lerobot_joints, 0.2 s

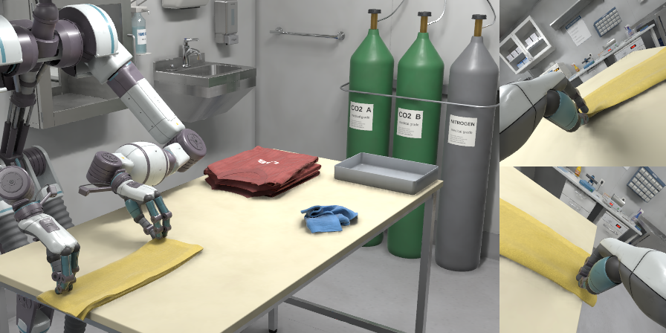R joints 71 77 -71 111 40 -44 55, 662 -443 26, 4 -1 -100, 100 -3 4, 0, tips 19 54 152, 30 63 155, 6 61 154. L joints 61 21 -77 114 -24 -89 78, 634 -99 32, 49 1 -87, -87 -3 -49, 0, tips 21 -48 152, 29 -68 154, 5 -64 155. Torso joints 472. Base. Camera 1883 -1396 764, -56 77 -29, 81 59 0
{"right_j1.pos": 71.0, "right_j2.pos": 76.7, "right_j3.pos": -70.8, "right_j4.pos": 110.6, "right_j5.pos": 39.6, "right_j6.pos": -44.4, "right_j7.pos": 55.0, "right_grip.pos": 0, "right_thumb_x.pos": 19.3, "right_thumb_y.pos": 53.7, "right_thumb_z.pos": 152.2, "right_index_x.pos": 29.9, "right_index_y.pos": 63.5, "right_index_z.pos": 154.8, "right_middle_x.pos": 5.5, "right_middle_y.pos": 61.1, "right_middle_z.pos": 153.7, "left_j1.pos": 60.8, "left_j2.pos": 20.7, "left_j3.pos": -76.7, "left_j4.pos": 114.4, "left_j5.pos": -24.4, "left_j6.pos": -89.3, "left_j7.pos": 78.1, "left_grip.pos": 0, "left_thumb_x.pos": 20.8, "left_thumb_y.pos": -47.5, "left_thumb_z.pos": 152.2, "left_index_x.pos": 29.2, "left_index_y.pos": -67.7, "left_index_z.pos": 154.2, "left_middle_x.pos": 5.4, "left_middle_y.pos": -64.1, "left_middle_z.pos": 154.6, "t1.pos": 472.0, "forward.pos": 0.0, "left.pos": 0.0, "turn_left.pos": 0.0}

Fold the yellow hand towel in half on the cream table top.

{"right_j1.pos": 70.9, "right_j2.pos": 76.8, "right_j3.pos": -70.8, "right_j4.pos": 110.6, "right_j5.pos": 39.7, "right_j6.pos": -44.3, "right_j7.pos": 55.0, "right_grip.pos": 0, "right_thumb_x.pos": 23.3, "right_thumb_y.pos": 67.3, "right_thumb_z.pos": 146.6, "right_index_x.pos": 29.7, "right_index_y.pos": 51.1, "right_index_z.pos": 150.0, "right_middle_x.pos": 5.5, "right_middle_y.pos": 57.5, "right_middle_z.pos": 152.0, "left_j1.pos": 60.7, "left_j2.pos": 20.5, "left_j3.pos": -77.0, "left_j4.pos": 114.3, "left_j5.pos": -25.1, "left_j6.pos": -89.5, "left_j7.pos": 78.1, "left_grip.pos": 0, "left_thumb_x.pos": 22.6, "left_thumb_y.pos": -61.1, "left_thumb_z.pos": 147.5, "left_index_x.pos": 29.0, "left_index_y.pos": -59.0, "left_index_z.pos": 150.8, "left_middle_x.pos": 6.5, "left_middle_y.pos": -58.6, "left_middle_z.pos": 152.1, "t1.pos": 471.9, "forward.pos": 0.0, "left.pos": 0.1, "turn_left.pos": 0.0}
